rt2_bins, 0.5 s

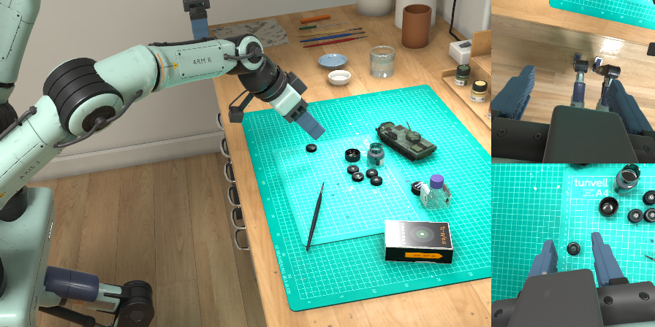R 562 68 70, 56 13 -82, 22 -98 0, 46. L 379 200 229, 0 0 -100, 0 -100 0, 94. Camera 356 -902 680, 6 82 -57, 98 -14 -10

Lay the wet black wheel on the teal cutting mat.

0 131 132 97 128 128 128 131 128 128 128 128 128 128 0
